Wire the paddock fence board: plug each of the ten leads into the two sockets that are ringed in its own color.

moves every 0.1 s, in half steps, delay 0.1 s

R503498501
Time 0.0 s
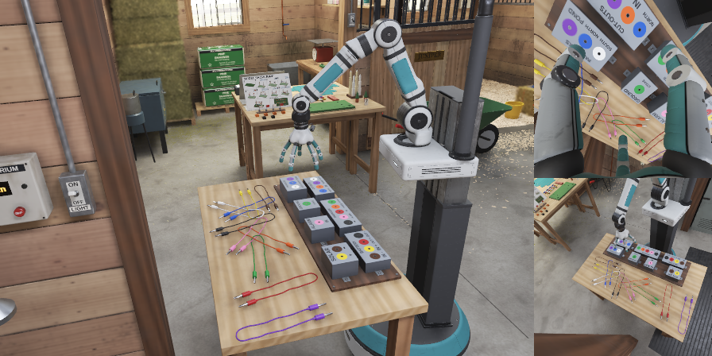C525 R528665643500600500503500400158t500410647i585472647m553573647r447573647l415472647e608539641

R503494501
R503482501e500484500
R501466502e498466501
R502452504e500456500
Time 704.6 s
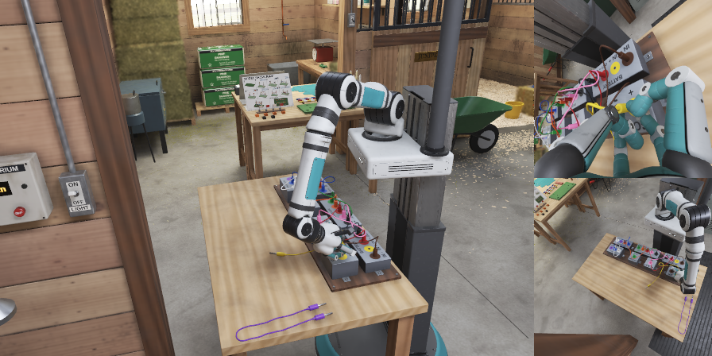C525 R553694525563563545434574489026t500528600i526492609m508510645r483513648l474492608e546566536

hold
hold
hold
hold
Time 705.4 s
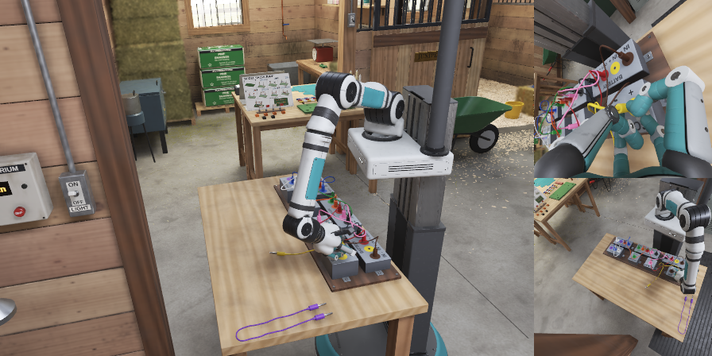C525 R553694525563563545434574489026t500528600i526492609m508510645r483513648l474492608e546566536

hold
Rm503505500r497505500
hold
Rt500500499m503505500r497505500
Rm503504500r497505499
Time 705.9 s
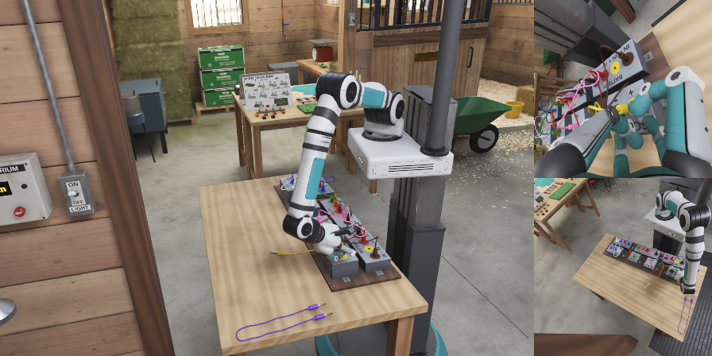C525 R553694525563563545434574489031t500528600i526492609m510513645r481517648l474492608e546566536

Rm504504500r497505499
Rm503505500r498506500
Rt500500501m503505499r499507500
Rm503506500r501506500
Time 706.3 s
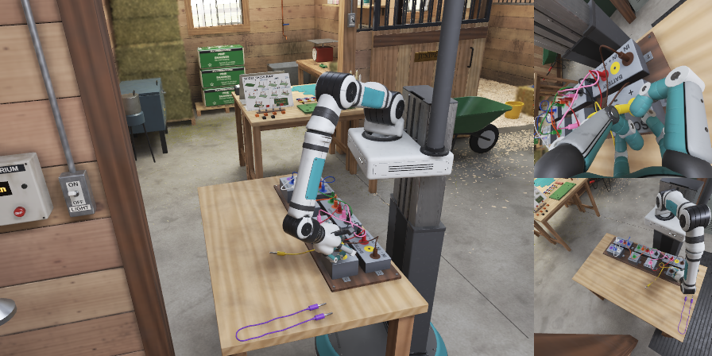C525 R553694525563563545434574489040t500528600i526492609m514518645r478524648l474492608e546566536

Rm504507501r501504499
Rm505508502
Rm505506502
Rt500500499m503504501
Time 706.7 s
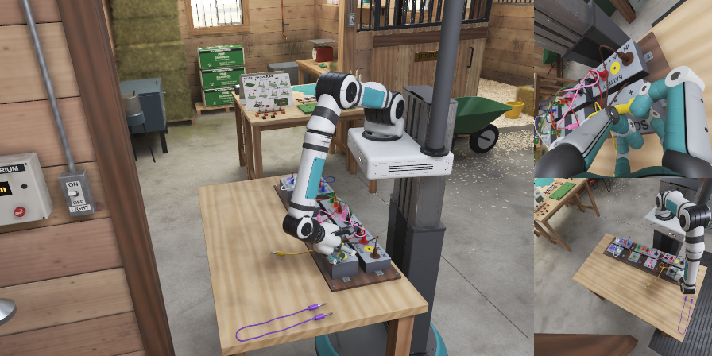C525 R553694525563563545434574489046t500528600i526492609m518525646r479527647l474492608e546566536

R502496504498500501500
R502484504493500509500
R503472503488500518500
R503470503483502525500t500500501
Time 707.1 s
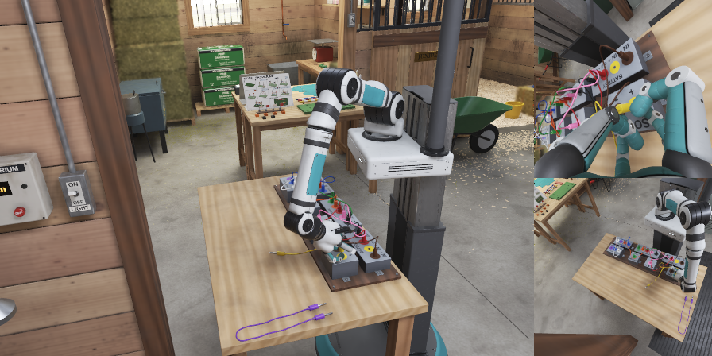C525 R553691525559570542429569485049t500528599i526492609m520528647r479527647l474492608e548559538

R504476505481502528500
R503480503480500528500
R503482503480500528500
R502480506481502528500
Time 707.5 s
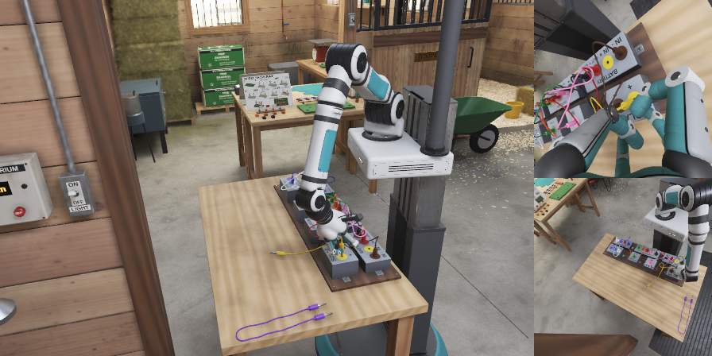C525 R553688525544584531417552478049t500528600i526492609m520528647r479527647l474492608e554547542

R502480506481502528500
R502482506480502528500
R502482506480502528500
R503482507481500528500
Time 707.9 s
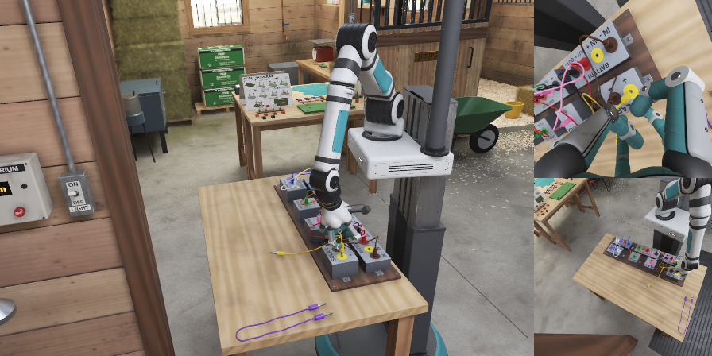C525 R552685525526595517408530473049t500528601i526492609m520528647r479527647l474492608e562534550

R501484508482500529500
R500486509482502529500
R501486508481502526500
R501490506487500516500
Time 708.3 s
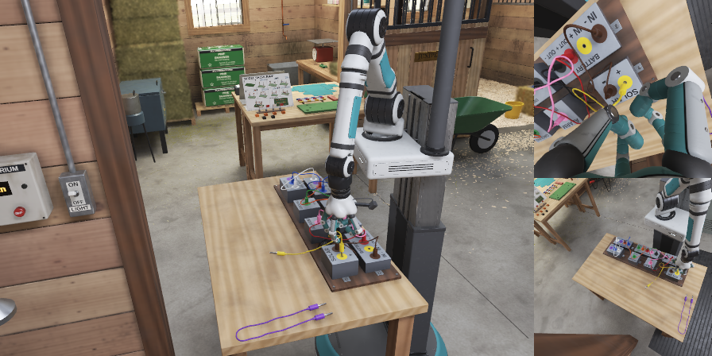C525 R552681526503600501404503472049t500528600i526492609m520528647r479527647l474492608e571524558

hold
hold
hold
Rt500497510m498497500r503497500
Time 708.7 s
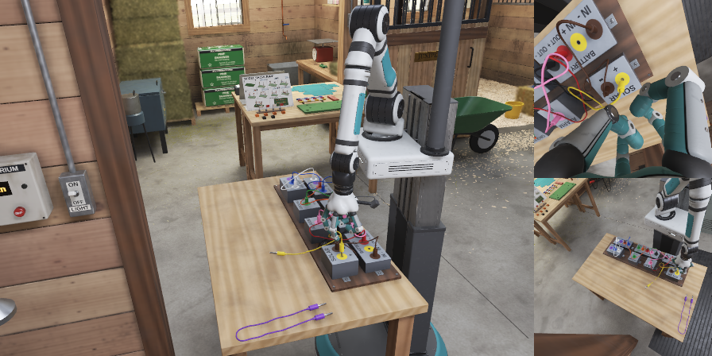C525 R551681526500600500404500471049t500528601i526492609m520528647r479527647l474492608e572524558

Rt500484530
Rt500477534
Rt500483518
Rt500482510
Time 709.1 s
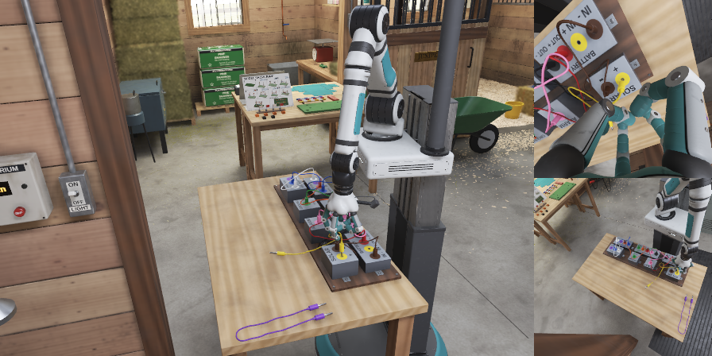C525 R551681527500600500404500471033t500511630i526492609m518525647r482525647l474492608e572524558

Rt500482508
Rt500480510
Rt500480508
Rt500483504
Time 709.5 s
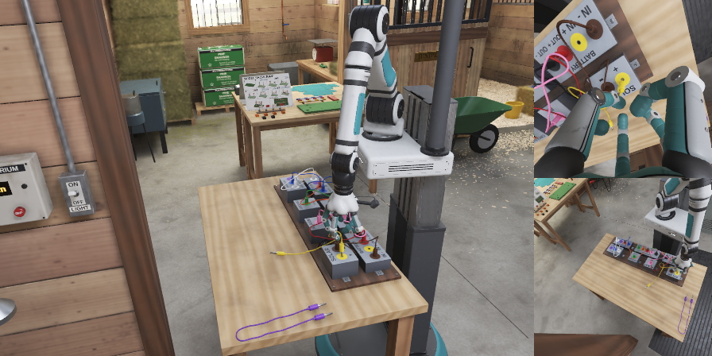C525 R551681527500600500404500471032t500490640i526492609m518525647r482525647l474492608e572524558

Rt500488501
hold
Rt500496501
R501502502t500493504
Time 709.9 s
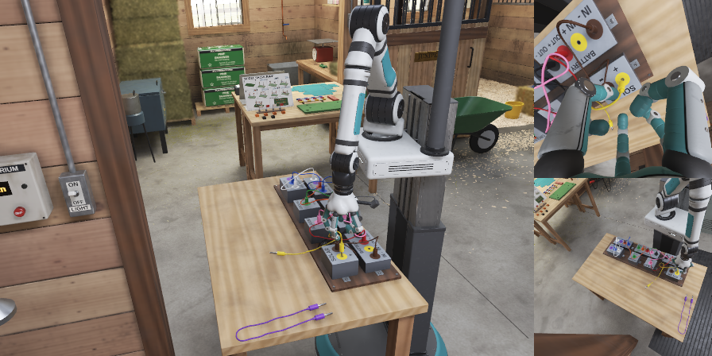C525 R551681527500600500404500471041t500476643i526492609m518525647r482524647l474492608e572524558

R501524502
R501546502
R501544502
R501530502
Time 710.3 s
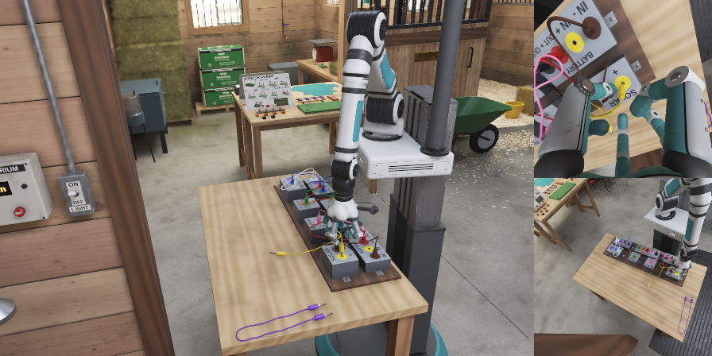C525 R551688527500600500404500471045t500470647i526492609m518525647r482525647l474492608e569527554

R502514504
hold
hold
Rt500510500m494492500r505493501
Rt500512502m495493501
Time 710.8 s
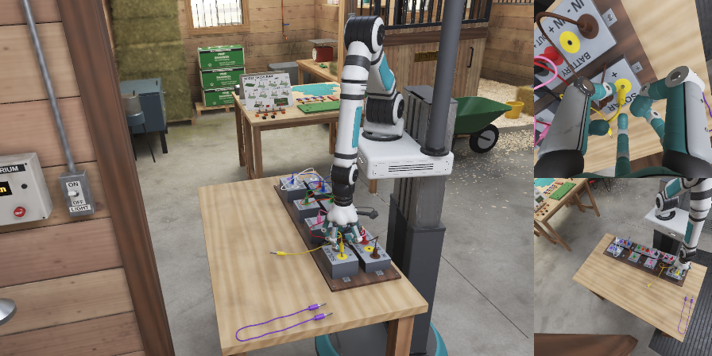C525 R551691527500600500404500471045t500470647i526492609m518525647r482524647l474492608e567530551

Rt500512502m495493501r505493501
Rt500513499m495493500r505493500
Rm495493500r505493500
Rm495493499r506492499
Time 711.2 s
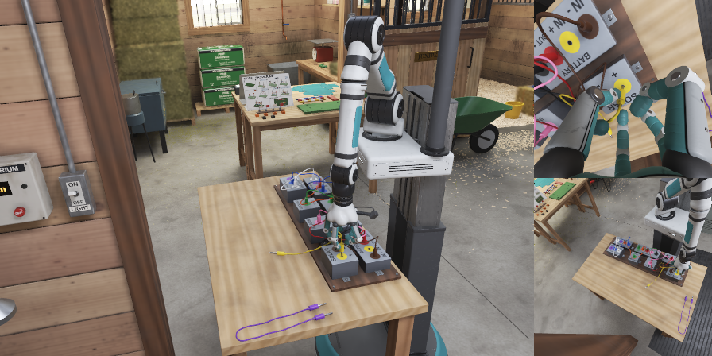C525 R551691527500600500404500471021t500486648i526492609m512516648r488516648l474492608e567530551

Rm494491498r507491497
Rt500501500m493490496r507490496
Rr506492496
Rt500502500
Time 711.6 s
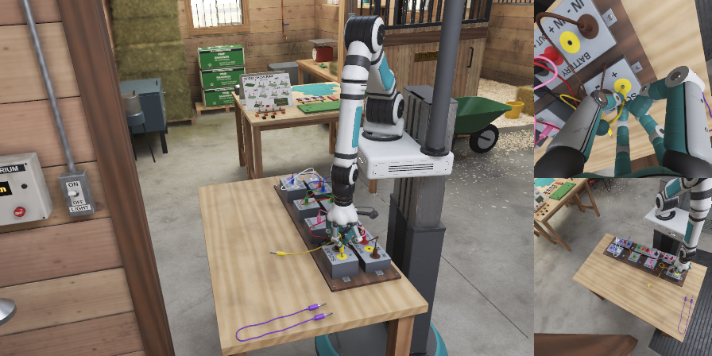C525 R551691527500600500404500471005t500489647i526492609m507507646r493507647l474492608e567530551

Rt500504499
Rt500505498m496497498r506494496
R501500502t500507497m493495496r508492493
R501504502m491493495r511489491
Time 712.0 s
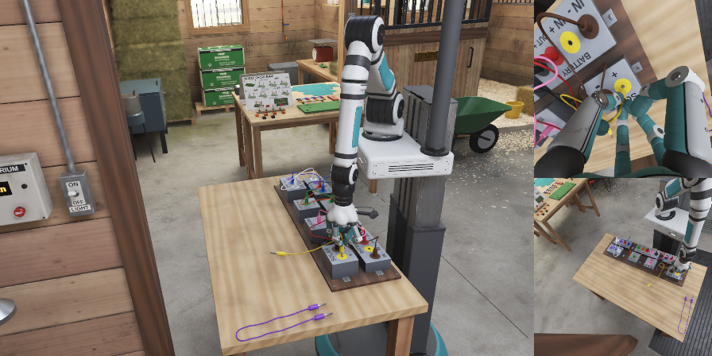C525 R551691527500600500404500471002t500489648i526492609m505505645r495507646l474492608e567530551

R501510502t500508496m489492493r512487488
R501514502t500509495m488491491r512487488
R502520504t500510493m487491490
R502522504
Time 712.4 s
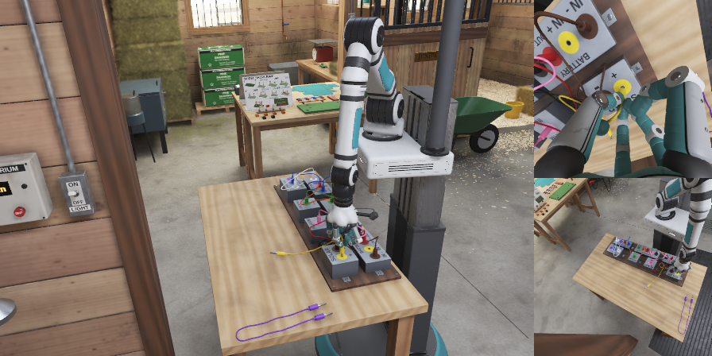C525 R551693526500600500404500471000t500489648i526492609m504504645r495506646l474492608e566532549

R502524504
R502528506t500503499m498500499r504497497
R502526506t500505499m497500498r505497497
R502522506t500507498m496500498r507495496
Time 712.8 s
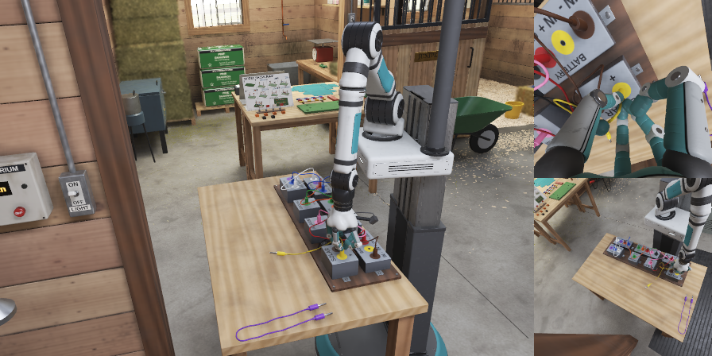C525 R551696526500600500404500471001t500488647i526492609m504503645r495505645l474492608e565534547

R502522506t500509498m494500497r509494495
R502512506t500510497m492499496r510491493
R500502504t500511496m491498496
R500498504t500510494m495497498
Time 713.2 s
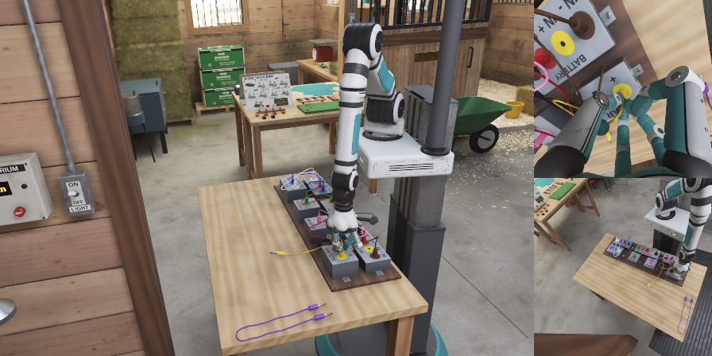C525 R552696526500600500404500471002t500490648i526492609m505506645r496507646l474492608e565534547

R500496504t500500498m497498499r502496498
R500496504t500499496r502495497
R499496503t500499495m496497498r503492494
Rt500501494m495496497r505489492
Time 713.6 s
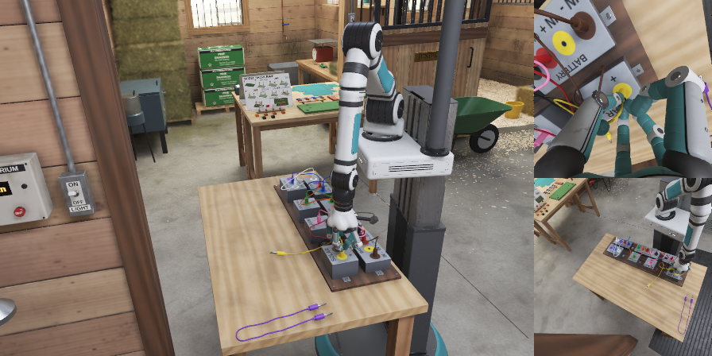C525 R551695527500600500404500471002t500488646i526492609m506506646r496507646l474492608e565534548

Rt500503496m494496496r505491493
Rt500506500m496497497r504495497
Rt500500501m504508501r496508501
Rt500489496
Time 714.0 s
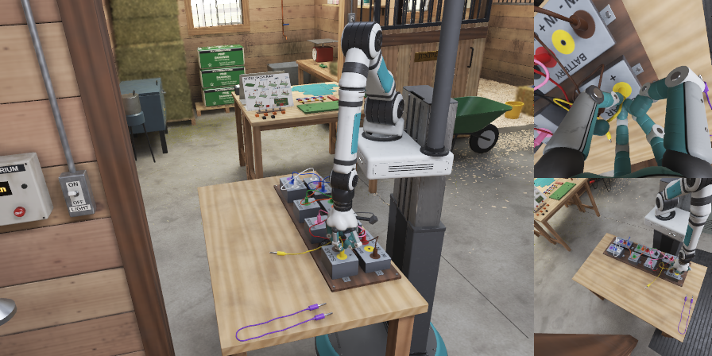C525 R551695527500600500404500471001t500488645i526492609m505505645r495505645l474492608e565534548

Rt500490497m504508501r496508501
Rt500488497m505508500r495507500
R501498502t500489503m505507500r495507500
Rt500492504m505507500r495507500
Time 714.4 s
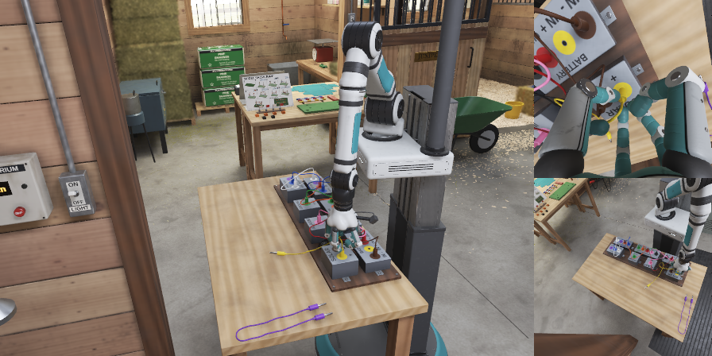C525 R551695527500600500404500471019t500478641i526492609m509513646r491513646l474492608e565534548

Rt500495504m506509501r493509501
Rt500498503m506508501r494508502
hold
hold
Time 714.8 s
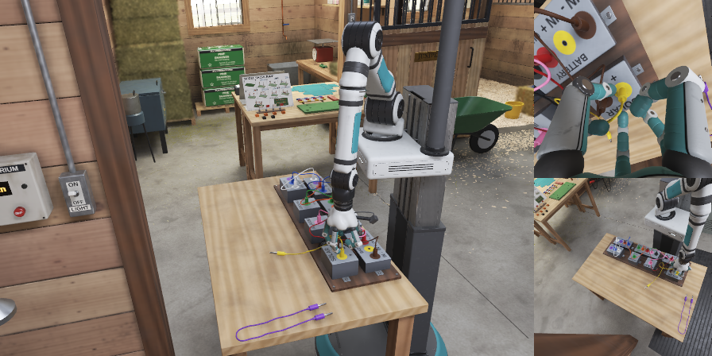C525 R551695527500600500404500471040t500470646i526492609m516522646r484521646l474492608e565533548

R501468502m501501500
R501438502
R502426504
R502428504
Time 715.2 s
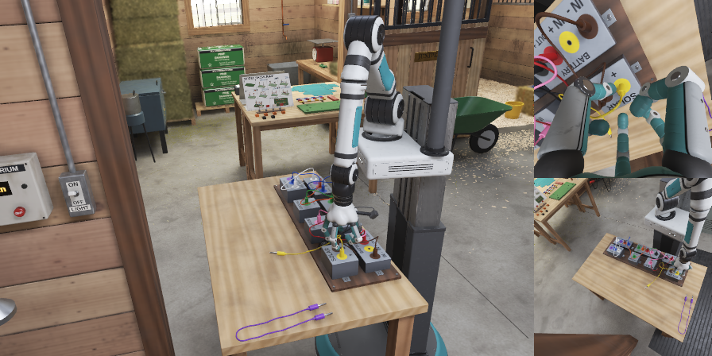C525 R551686527500600500404500471045t500470647i526492609m518525647r482524647l474492608e570526556

R501428502
R501434502
R501458502
hold
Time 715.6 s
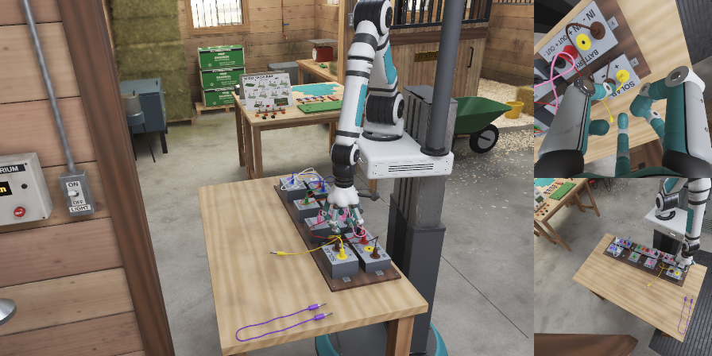C525 R551673527500600500404500471045t500470647i526492609m518525647r482524647l474492608e576519565

hold
R500500500
hold
hold
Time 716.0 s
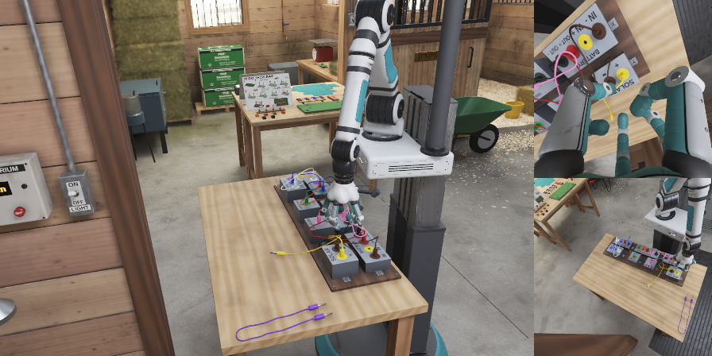C525 R551671527500600500404500471045t500470647i526492609m518525647r482524647l474492608e577518566

B498497500
B492489500
B483477501
B476467501
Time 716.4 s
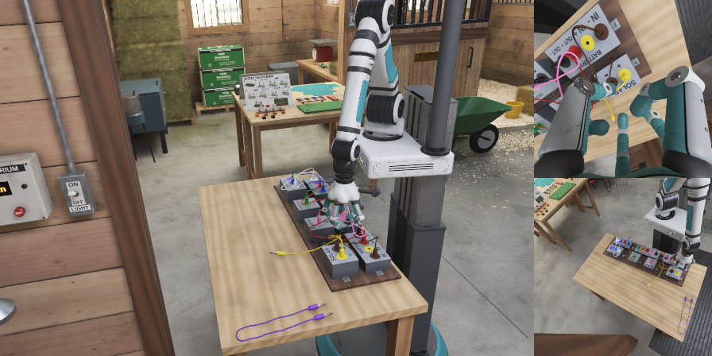C525 R554672531500600500404500471045t500470647i526492609m518525647r482524647l474492608e581518571

B471461501
B470460501
B472462501
B477469500
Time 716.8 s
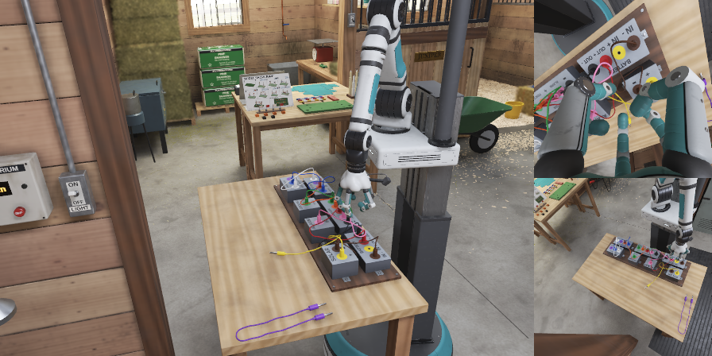C525 R568671549500600500404500471045t500470647i526492609m518525647r482524647l474492608e593518588

B484478500
B493490500
hold
hold
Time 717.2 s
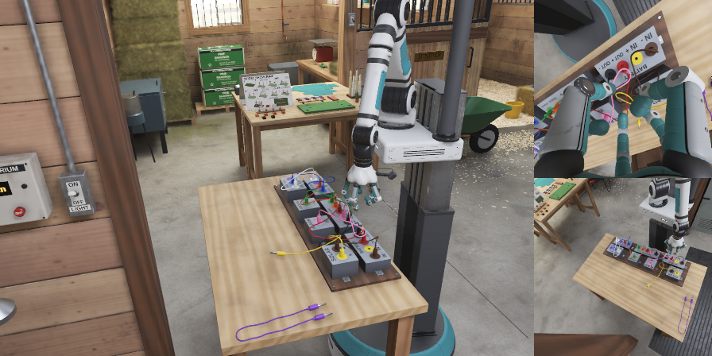C525 R572671555500600500404500471045t500470647i526492609m518525647r482524647l474492608e597518594

hold
hold
hold
R487480506488510503500
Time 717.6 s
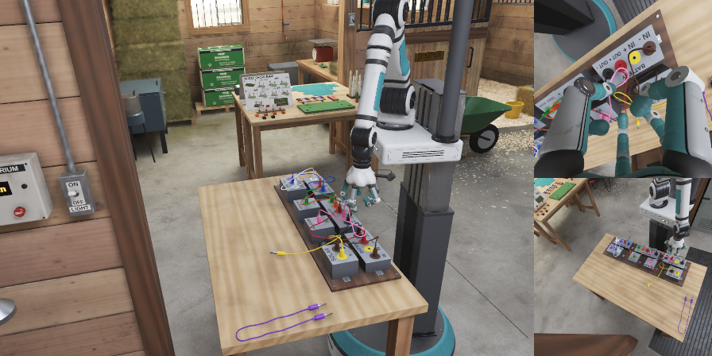C525 R571671554500600500404500471045t500470647i526492609m518525647r482524647l474492608e597518594

R467464504477520503500
R449468509476526504500
R436484508478528505500
R427498508480528509500
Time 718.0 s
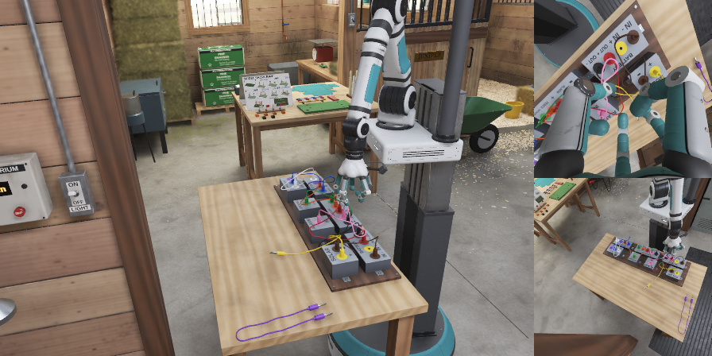C525 R561666555495599484401494489045t500470647i526492609m518525647r482524647l474492608e597515603

R422508506483528512500
R425514508490526511500
R433516507492522512500
R439518505495518513500
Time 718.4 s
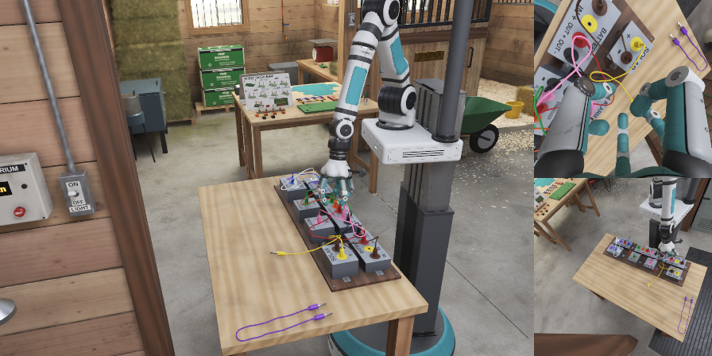C525 R544668555484596476401486509045t500470647i526492609m518525647r482524647l474492608e590518602

R444520507498516512500
R450520504500514511500
R452522505502512510500
R454524505502512510500
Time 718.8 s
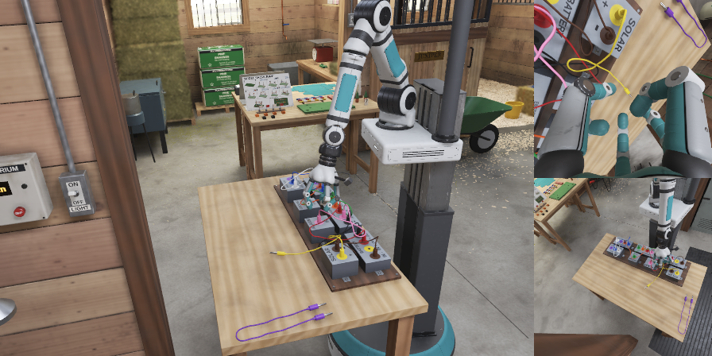C525 R533673556475594478404479519045t500470647i526492609m518525647r482524647l474492608e584521599

R456526504502512510500
R456530504507510510500
R456532504508510509500
R451544504511512510500
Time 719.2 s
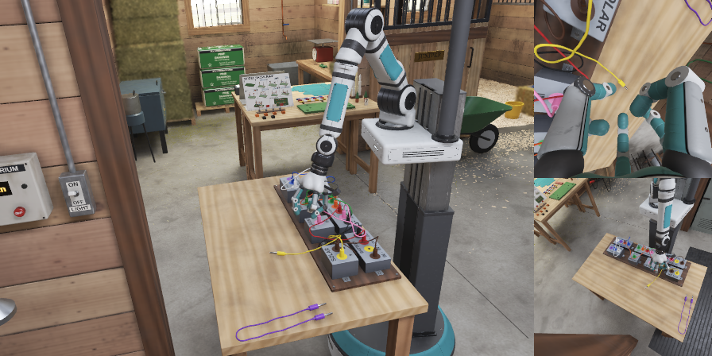C525 R521680557466593485408471526045t500470647i526492609m518525647r482524647l474492608e575529592

R441560504516516511500
R442576501522516510500
R452584501525514507500
R470582500523512503500
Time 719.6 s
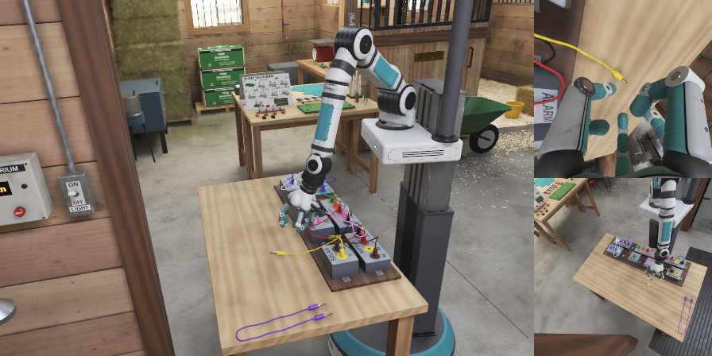C525 R509696557459591503414461531045t500470647i526492609m518525647r482524647l474492608e564545581

R486570502520510500500
R498544501513506499500
R501516502
hold
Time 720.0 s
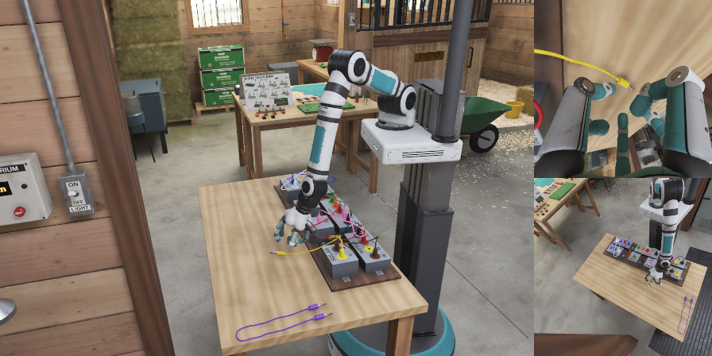C525 R506707558460591515415458531045t500470647i526492609m518525647r482524647l474492608e560556575

hold
hold
hold
R502498499
R502498499
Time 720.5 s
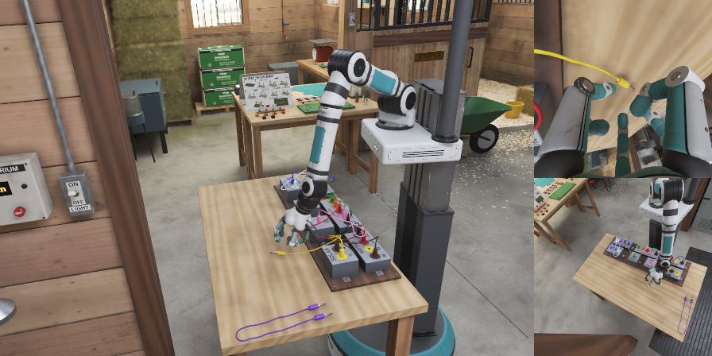C525 R506707558460591514415458531045t500470647i526492609m518525647r482524647l474492608e560556575

hold
hold
R501498502t500514500m502503500r497504500
Rt500517499
Rt500526489m502503500
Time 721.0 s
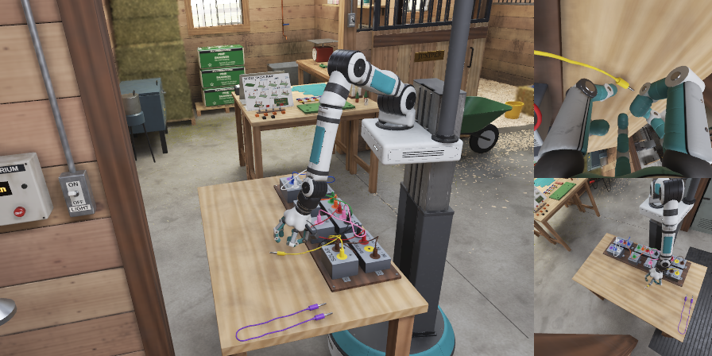C525 R506707557460591514415458531041t500480647i526492609m519527647r481526647l474492608e560556575

Rt500531477
Rt500529475
Rt500523479
Rt500517482
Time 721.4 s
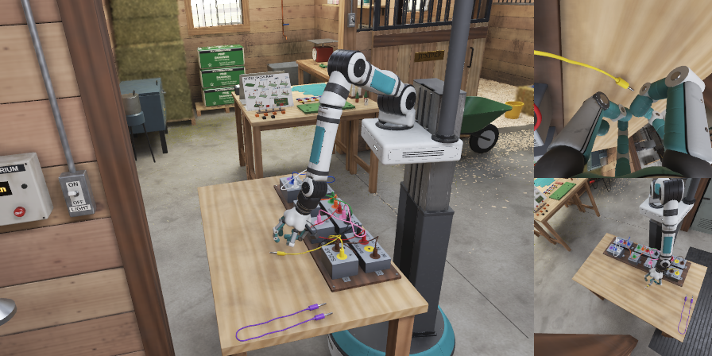C525 R506707557460591514415458531040t500514622i526492609m520528647r480528647l474492608e560556575

Rt500514480
Rt500509483
hold
hold
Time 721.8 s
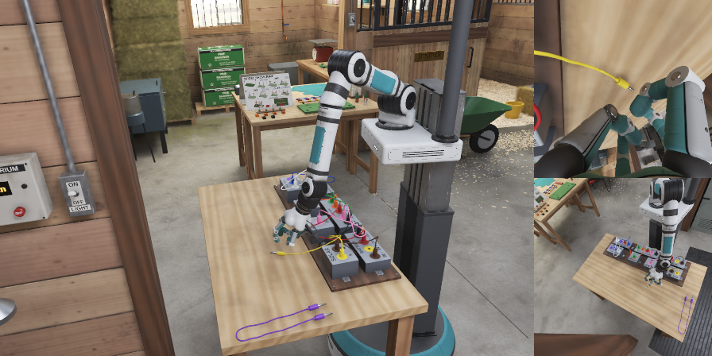C525 R506707557460591514415458531049t500528601i526492609m520528647r480528647l474492608e560556575

R503530501
R502562499500502500500
R502564499
R501546502
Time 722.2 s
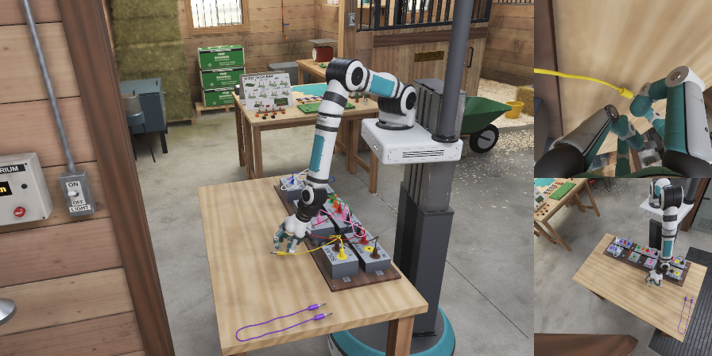C525 R506717557461591515415458532049t500528600i526492609m520528647r480528647l474492608e558565572

R502530504
R503520503
R503508501
hold
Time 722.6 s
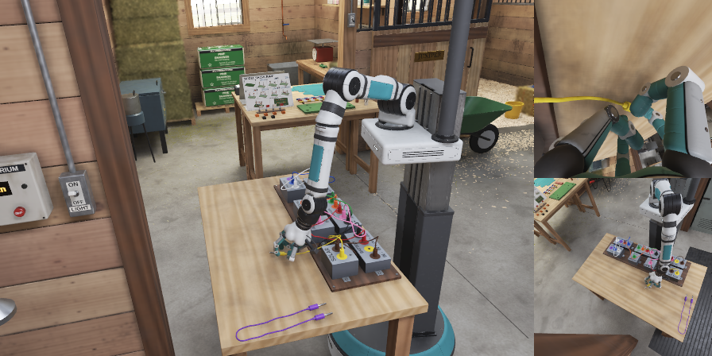C525 R506722557461591515415458532049t500528600i526492609m520528647r480528647l474492608e556569571

hold
hold
Rm497496501r503496501
hold
Rm497496501r503496501
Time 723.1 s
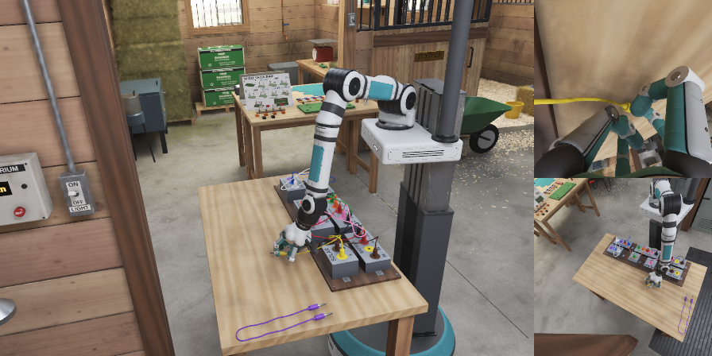C525 R506722557460591515415458532049t500528600i526492609m520528647r480528647l474492608e556569571

Rm497496501r503496501
Rm497496501r503496501
Rm497496501r503496501
Rm496495500r504495499
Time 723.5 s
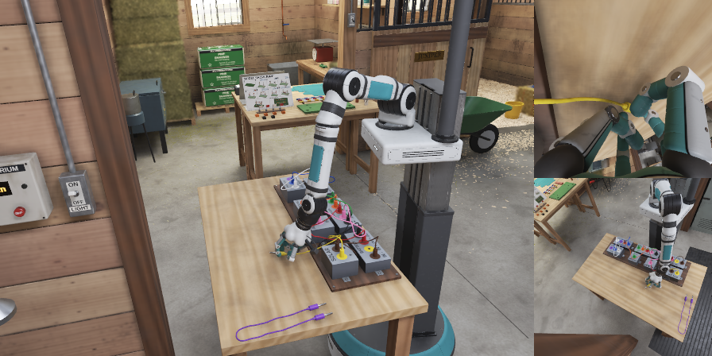C525 R506722557460591515415458532040t500528600i526492609m516522649r484522649l474492608e556569571

Rt500500499m496494499r505494498
Rm495493498r505493498
Rm494492497r505494498
Rt500500501m494495497
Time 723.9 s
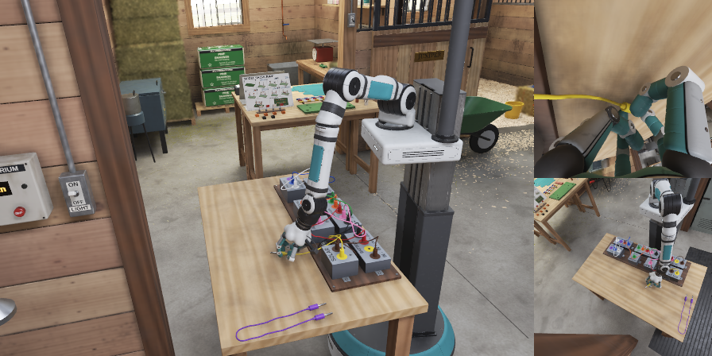C525 R506722557460591515415458532032t500528599i526492609m514517649r487517648l474492608e556569571

Rm495497498r504498499
Rm495499499r504500499
hold
hold
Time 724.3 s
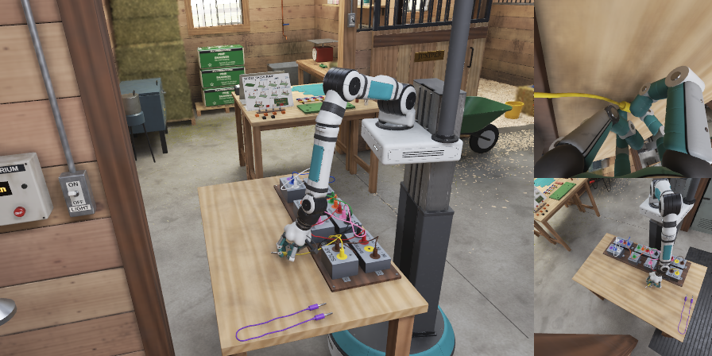C525 R506722557460591515415458532030t500528600i526492609m513515648r487515648l474492608e556569571

R501496502
R501490502
R502478504
R502462504499498503500
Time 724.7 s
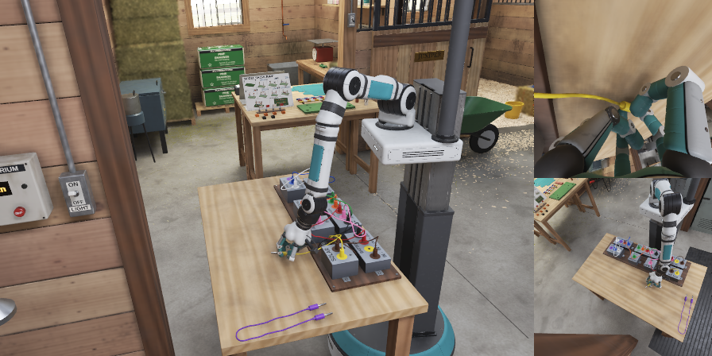C525 R506722557460591515415458532030t500528600i526492609m513515649r487515648l474492608e557569571

R502438504492488501500
R502416504487478499500
R502402506486474497500
R502406506488476497500
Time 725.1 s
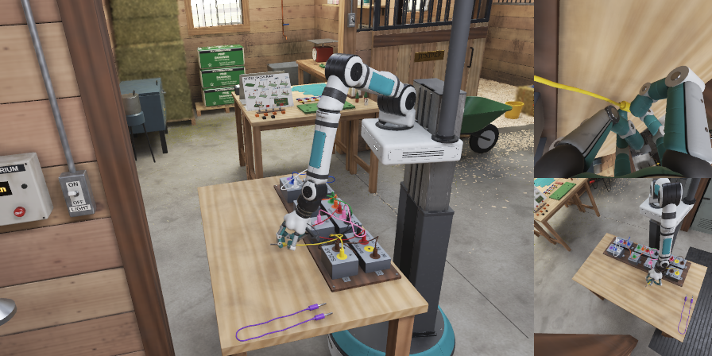C525 R506706557459591504412460525030t500528600i526492609m513515649r487515648l474492608e560551580

R502442504493484499500
R503480503
hold
hold
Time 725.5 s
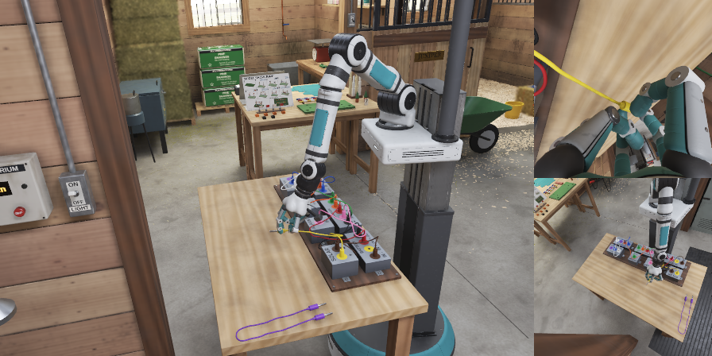C525 R506696557460592496409461518030t500528600i526492609m513515649r487515648l474492608e563545584

R507468501495486498500
R515440500489472496500
R521442504491470495500
R525462502496476495500
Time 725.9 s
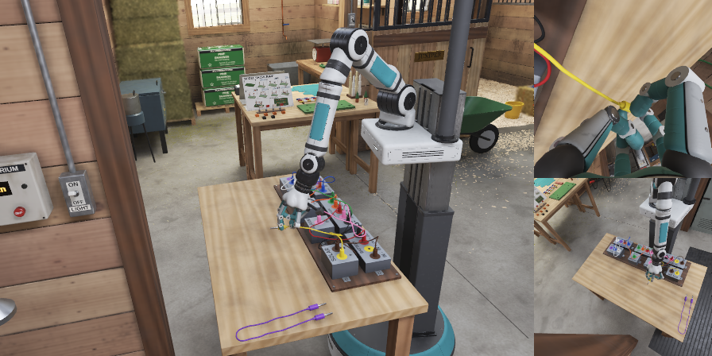C525 R507690556462592489407463510030t500528600i526492609m513515649r487515648l474492608e565539588

R523470497498478494500
R527468497499476494500
R537464499501470493500
R545462498501466493500
